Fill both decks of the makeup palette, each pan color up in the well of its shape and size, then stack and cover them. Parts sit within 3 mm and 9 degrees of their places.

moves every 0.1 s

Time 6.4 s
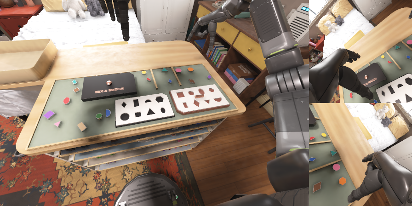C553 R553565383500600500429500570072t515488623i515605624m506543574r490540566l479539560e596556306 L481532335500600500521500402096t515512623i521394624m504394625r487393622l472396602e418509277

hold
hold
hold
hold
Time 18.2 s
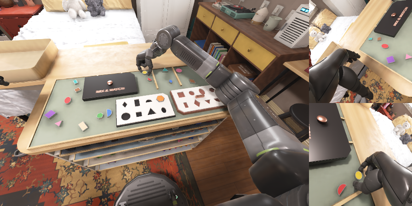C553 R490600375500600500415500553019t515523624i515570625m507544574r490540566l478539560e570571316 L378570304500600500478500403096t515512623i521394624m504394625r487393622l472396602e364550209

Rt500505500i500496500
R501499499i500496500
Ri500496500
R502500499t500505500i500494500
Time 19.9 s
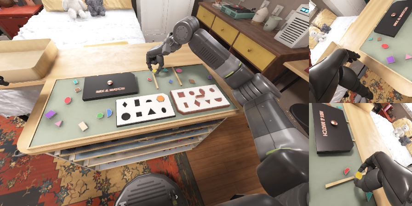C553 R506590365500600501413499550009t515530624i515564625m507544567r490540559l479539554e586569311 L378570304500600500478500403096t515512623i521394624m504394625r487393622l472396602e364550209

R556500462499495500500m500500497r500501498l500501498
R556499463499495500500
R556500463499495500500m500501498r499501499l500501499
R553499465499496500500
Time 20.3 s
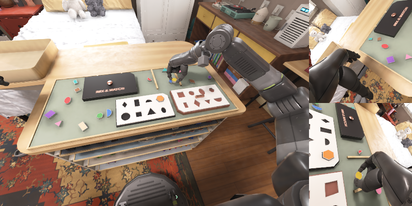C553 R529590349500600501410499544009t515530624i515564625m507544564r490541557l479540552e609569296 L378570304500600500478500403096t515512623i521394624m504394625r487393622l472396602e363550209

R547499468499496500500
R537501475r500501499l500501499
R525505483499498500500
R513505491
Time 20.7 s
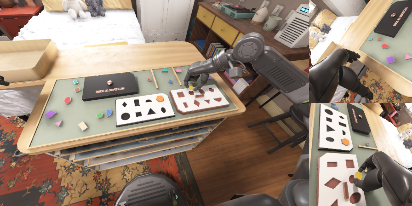C553 R544591339500600501408500540010t515530624i515564625m507545563r490542556l478542551e622565282 L378570304500600500478500403096t515512623i521394624m504394625r487393622l472396602e363550210

R505502497500499500500
hold
hold
hold
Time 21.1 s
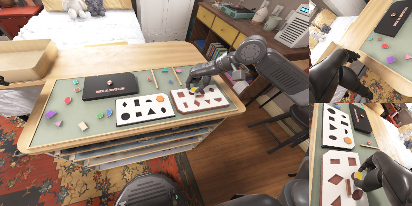C553 R545592338500600501408500539010t515530624i515564625m507545563r490542556l478542551e623565280 L378570304500600500478500403096t515512623i521394624m504394625r487393622l472396602e363550210

R500503498499498500500
R500506498498497500500
R500506499499497500500
R500503500
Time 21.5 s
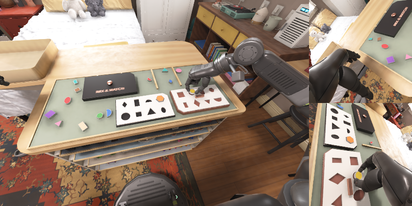C553 R545594338500600499407500536010t515530624i515564625m507545563r490542556l478542551e623566280 L378570304500600500478500403096t515512623i521394624m504394625r487393622l472396602e363550210

R500501499
hold
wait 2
R501500499t501505499i501495499
Rt501500500i500499500
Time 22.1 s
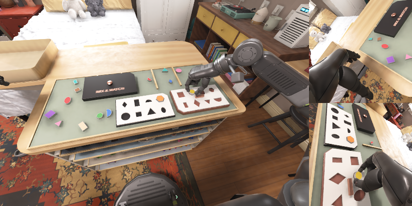C553 R545595337500600499407500536010t516530624i515565625m507545563r490542556l478542551e623566280 L378570304500600500478500403096t515512623i521394624m504394625r487393622l472396602e363550210

Rt500499500i500501500
Rt500499500i500502500
R500500500t499498500i500502500
R500498500t500497500i500503500
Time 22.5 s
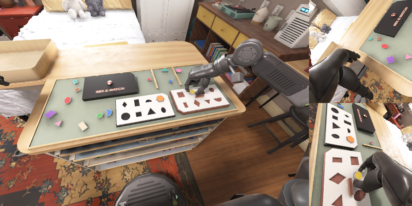C553 R545595338500600499407500536013t516527625i515566625m507545563r490542556l478542551e623566280 L378570304500600500478500403096t515512623i521394624m504394625r487393622l472396602e363550210

R499491501i500504500
R496484504t500498500m500500502r500499502l500499501
R487484513i500501500m500499505r500497503
R476489523m499500506r500499506l500499504
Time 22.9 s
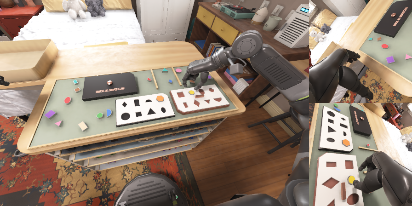C553 R541590342500600499407500536017t516525624i515570626m507544567r490540558l478541552e620566285 L378569304500600500478500403096t515512623i521394624m504394625r487393622l472396602e363550210

R467494532m499500506r500499504l501498505e467506537
R463498536m500500502r500500503l501499505e462504538
R466502533m500500502r500500502
R472507527501499500500m500500502r500500502l500500503
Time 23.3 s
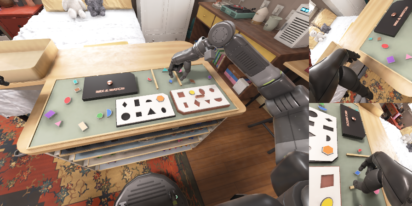C553 R527590355500600498407501536017t516525624i515570626m506544571r490540563l478539557e605568299 L378570304500600500478500403096t515512623i521394624m504394625r487393622l472396602e364550210

R483511517r500500502
R493513508m500500502r500500502
R499510502m500500502r500500502l501500501
hold
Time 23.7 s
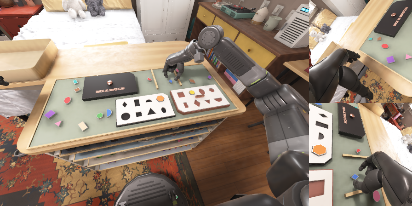C553 R524594359500600499406500535017t516525624i515570626m506544573r490540565l479539559e600571303 L378569304500600500478500403096t515512623i521394624m504394625r487393622l472396602e363550209

hold
Rm500500501
hold
R500503499501501500500t499503499i500497499
R500510499501502500500t500507498i501492498m500500498r500500498l500500498
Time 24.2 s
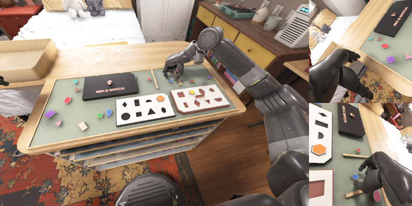C553 R523595359500600500407500536015t515526624i515568625m506544574r490540566l479539560e600571303 L378570304500600500478500403096t515512623i521394624m504394625r487393622l472396602e364550209

R501514499501502500500t500502500i500498500m500499500r500500501l500500499
R502512499t500504500i500496500m500500499r500500499l500500499
R501507499t500505499i500495499m500500497r500500497l500500497
Rt500497500i500502500m500500501r500500501l500500501
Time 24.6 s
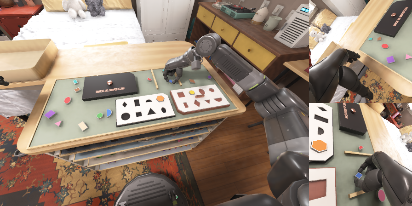C553 R524600359500600501407500537006t515532623i516563624m507544571r490540563l479539557e601573301 L378570304500600500478500403096t515512623i521394624m504394625r487393622l472396602e364550210

Rt500495501r500500502
Rt500493501i499506501r500500502l500500502
Rt500495501i499505501
Rt500500501i499501501
Rt500504501i500498501
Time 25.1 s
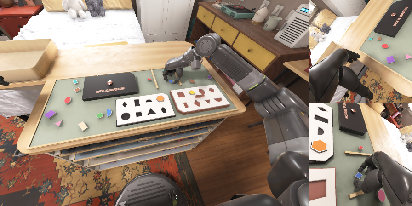C553 R523600359500600501407500537013t515527624i515567625m507543574r490540566l478539559e601573301 L378570304500600500478500403096t515512623i521394624m504394625r487393622l472396602e364550210

R501499500i500496500
R501500500t500506500i500494500
R500501500t499507499i500494500
Rt499508499i500495500
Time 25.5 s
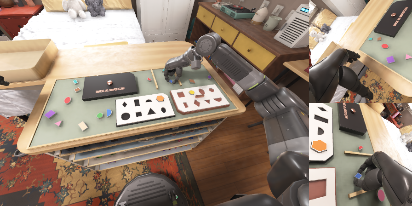C553 R524600359500600501407500537008t515529625i515561626m507543574r490540566l478539559e601573302 L378570304500600500478500403096t515512623i521394624m504394625r487393622l472396602e363550210

Rt500508499i501494500
Rt500508499i501494500
Rt500507498i501495499m500500499
Rt500512496i501492496m500500497r500501498l501501498
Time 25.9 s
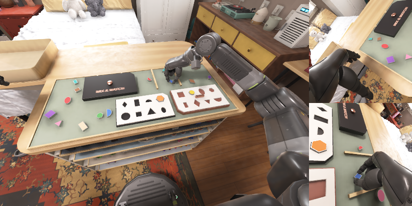C553 R523599359500600501407500537005t515531625i516558626m507543574r490540566l478539559e601573302 L378570304500600500478500403096t515512623i521394624m504394625r487393622l472396602e363550210

R500500499i501492496r500500497
R499491497t501514497i502490497m500500497r500500497l501501497
R495482495t501513497m500500497r500500497
R483478486m500500497r500500497l500500498
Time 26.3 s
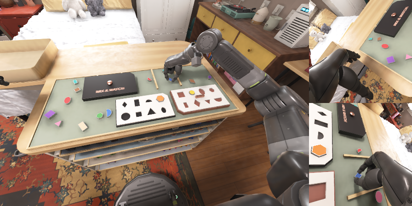C553 R522595358500600501407500537003t515533625i516559626m507544570r490540562l479540556e600572302 L378570304500600500478500403096t515512623i521394624m504394625r487393622l472396602e363550209

R469484476t501511497m500500497r500500497l500500498
R458491468e485497511
R452496463m500500497r500501497l500501498
R450498461
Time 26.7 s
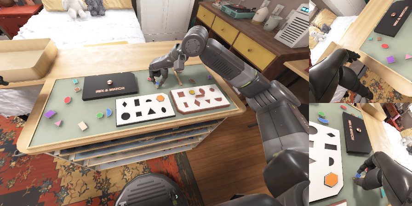C553 R504592344500600501407500537003t515533625i516559626m507544566r490541558l479541553e594571306 L378569304500600500478500403096t515512623i521394624m504394625r487393622l472396602e364550209

R449499461m500500497r500501498l500501498
R449499462
R451499463t502511497m500501498r499501499l500501498
R456499466
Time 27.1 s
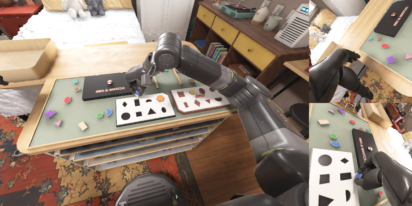C553 R482592329500600501407500537004t515533625i516559626m507544564r490542557l478542551e580572313 L378569304500600500478500403096t515512623i521394624m504394625r487393622l472396602e364550210

R463500470
R474503479r500501499
R485505487
R494504494
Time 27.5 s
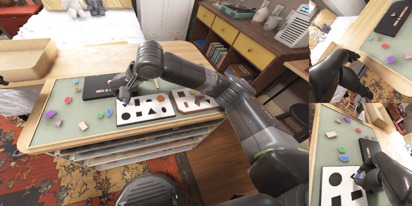C553 R472594321500600501407500537004t516533625i516559626m507545563r490543556l478542551e569573315 L378569304500600500478500403096t515512623i521394624m504394625r487393622l472396602e364550210

hold
hold
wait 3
R502499500
hold
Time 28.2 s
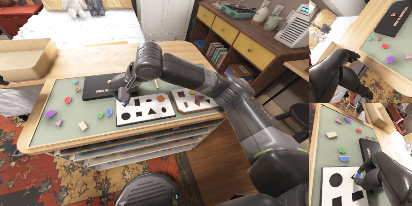C553 R472594321500600501407500537004t516533625i516559626m507545563r490543556l478542551e568573315 L378569304500600500478500403096t515512623i521394624m504394625r487393622l472396602e364550210

hold
hold
R501502499501502500500
R501505499501504501500
